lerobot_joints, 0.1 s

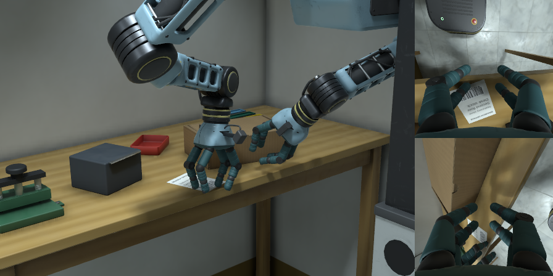R joints 29 38 -90 108 -18 -57 -97, 391 -60 853, 67 23 -70, -66 -23 -71, 20, tips 19 -18 131, 19 18 131, -19 18 131, -19 -18 131. L joints 44 26 -86 89 49 -83 -21, 360 113 822, -8 16 -98, -3 99 17, 44, tips 18 30 131, 19 -30 131, -19 -33 132, -19 29 131. Torso joints 842. Base. Camera -599 816 1274, 78 -56 -28, -59 -81 -2
{"right_j1.pos": 28.5, "right_j2.pos": 38.3, "right_j3.pos": -90.2, "right_j4.pos": 107.5, "right_j5.pos": -17.7, "right_j6.pos": -57.0, "right_j7.pos": -97.4, "right_grip.pos": 18, "right_thumb_x.pos": 18.6, "right_thumb_y.pos": -18.1, "right_thumb_z.pos": 131.3, "right_index_x.pos": 18.6, "right_index_y.pos": 18.1, "right_index_z.pos": 131.2, "right_middle_x.pos": -18.6, "right_middle_y.pos": 18.4, "right_middle_z.pos": 131.1, "right_ring_x.pos": -18.6, "right_ring_y.pos": -18.0, "right_ring_z.pos": 131.4, "left_j1.pos": 43.7, "left_j2.pos": 26.4, "left_j3.pos": -86.2, "left_j4.pos": 88.5, "left_j5.pos": 48.6, "left_j6.pos": -83.4, "left_j7.pos": -21.1, "left_grip.pos": 39, "left_thumb_x.pos": 18.2, "left_thumb_y.pos": 30.5, "left_thumb_z.pos": 131.4, "left_index_x.pos": 18.6, "left_index_y.pos": -29.8, "left_index_z.pos": 130.9, "left_middle_x.pos": -18.6, "left_middle_y.pos": -33.0, "left_middle_z.pos": 131.5, "left_ring_x.pos": -18.6, "left_ring_y.pos": 29.4, "left_ring_z.pos": 130.8, "t1.pos": 841.9, "forward.pos": 0.0, "left.pos": 0.0, "turn_left.pos": 0.0}

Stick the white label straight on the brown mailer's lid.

{"right_j1.pos": 28.7, "right_j2.pos": 38.1, "right_j3.pos": -90.1, "right_j4.pos": 107.2, "right_j5.pos": -17.4, "right_j6.pos": -56.8, "right_j7.pos": -97.5, "right_grip.pos": 18, "right_thumb_x.pos": 18.6, "right_thumb_y.pos": -18.4, "right_thumb_z.pos": 131.2, "right_index_x.pos": 18.6, "right_index_y.pos": 17.6, "right_index_z.pos": 131.1, "right_middle_x.pos": -18.6, "right_middle_y.pos": 18.4, "right_middle_z.pos": 131.1, "right_ring_x.pos": -18.6, "right_ring_y.pos": -18.0, "right_ring_z.pos": 131.4, "left_j1.pos": 44.0, "left_j2.pos": 26.4, "left_j3.pos": -85.7, "left_j4.pos": 87.5, "left_j5.pos": 48.1, "left_j6.pos": -83.1, "left_j7.pos": -20.4, "left_grip.pos": 40, "left_thumb_x.pos": 18.2, "left_thumb_y.pos": 30.5, "left_thumb_z.pos": 131.4, "left_index_x.pos": 18.6, "left_index_y.pos": -29.5, "left_index_z.pos": 131.2, "left_middle_x.pos": -18.6, "left_middle_y.pos": -23.8, "left_middle_z.pos": 130.3, "left_ring_x.pos": -18.6, "left_ring_y.pos": 29.7, "left_ring_z.pos": 130.9, "t1.pos": 841.8, "forward.pos": -0.1, "left.pos": 0.0, "turn_left.pos": 0.0}
